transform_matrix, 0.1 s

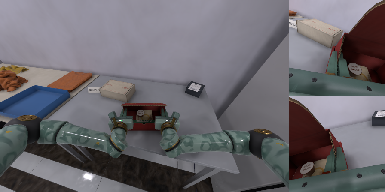R 532 -111 124, 98 -3 -20, -4 -100 -4, 2. L 533 113 123, 98 2 -20, 3 -100 4, 2. Base. Head 0 40. Camera 165 0 547, 76 0 -65, 0 -100 0
right matrix: 0.199 -0.038 0.979 0.532 -0.050 -0.998 -0.028 -0.111 0.979 -0.044 -0.200 0.124; gripper: 0.002
left matrix: 0.202 0.034 0.979 0.533 0.047 -0.999 0.025 0.113 0.978 0.041 -0.203 0.123; gripper: 0.002
base: 0.000 0.000 0.000
head: -0.001 0.701

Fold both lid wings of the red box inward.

right matrix: 0.203 -0.036 0.978 0.532 -0.050 -0.998 -0.026 -0.111 0.978 -0.044 -0.205 0.124; gripper: 0.000
left matrix: 0.203 0.017 0.979 0.534 0.027 -1.000 0.011 0.113 0.979 0.024 -0.203 0.123; gripper: 0.018
